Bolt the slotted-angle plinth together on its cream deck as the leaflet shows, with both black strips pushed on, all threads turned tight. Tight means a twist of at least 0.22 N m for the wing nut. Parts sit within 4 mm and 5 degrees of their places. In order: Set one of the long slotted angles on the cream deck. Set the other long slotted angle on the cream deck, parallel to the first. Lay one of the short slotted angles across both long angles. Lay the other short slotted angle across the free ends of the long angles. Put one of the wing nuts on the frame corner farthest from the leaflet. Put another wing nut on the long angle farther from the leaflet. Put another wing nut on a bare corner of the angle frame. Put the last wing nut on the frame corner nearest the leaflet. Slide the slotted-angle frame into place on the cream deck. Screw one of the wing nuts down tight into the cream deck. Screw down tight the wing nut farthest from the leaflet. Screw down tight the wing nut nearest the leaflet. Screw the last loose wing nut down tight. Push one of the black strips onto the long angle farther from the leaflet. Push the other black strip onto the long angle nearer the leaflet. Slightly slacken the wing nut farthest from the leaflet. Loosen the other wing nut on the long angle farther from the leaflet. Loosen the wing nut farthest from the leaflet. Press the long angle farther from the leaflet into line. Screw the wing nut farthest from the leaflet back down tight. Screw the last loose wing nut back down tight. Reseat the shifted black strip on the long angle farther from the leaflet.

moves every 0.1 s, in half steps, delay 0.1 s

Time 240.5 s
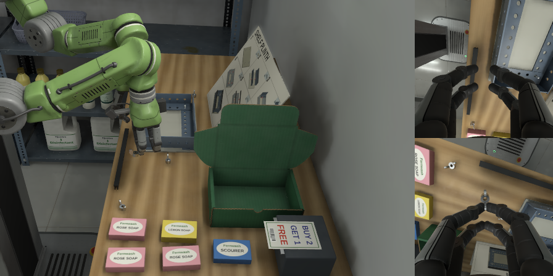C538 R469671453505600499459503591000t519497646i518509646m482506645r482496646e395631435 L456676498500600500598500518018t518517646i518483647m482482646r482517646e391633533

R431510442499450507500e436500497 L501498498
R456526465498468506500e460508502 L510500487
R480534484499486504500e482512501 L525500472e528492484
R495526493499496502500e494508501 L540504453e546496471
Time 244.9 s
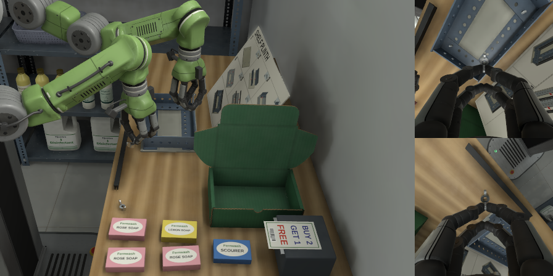C538 R465675471506600507426500567000t519497646i518509646m482506645r482496646e398637436 L495667503501600499575500566000t518506646i518493646m482496645r482505645e424628525

R535500604509496492500 L515512606503484500500
R528514586507496495500 L513522590503488500500
R519524559505498497500 L508530560500492500500
R509532530 L503536531
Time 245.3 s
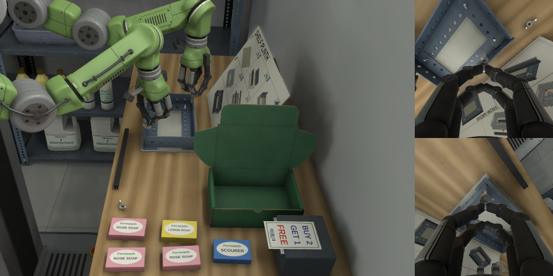C538 R474675496509599512423499564000t519497646i518509646m482506645r482496646e408636445 L499670529500600499565500576000t518506646i518493646m482496645r482505645e424628532

R503528510504500498500 L500528510
R498514499
R498502496 L497500498
hold
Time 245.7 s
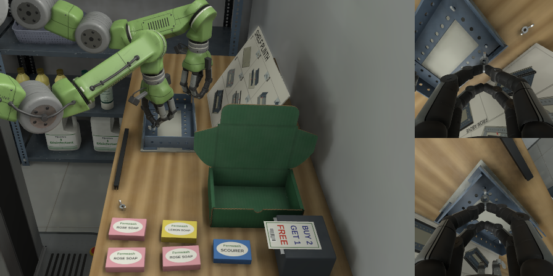C538 R475681501510598514423499564000t519497646i518509646m482506645r482496646e410639446 L500676533500600499564500577000t518506646i518493646m482496645r482505645e424631533

hold
R501508498496502502500
R501518498492502504500
R500528497493502505500
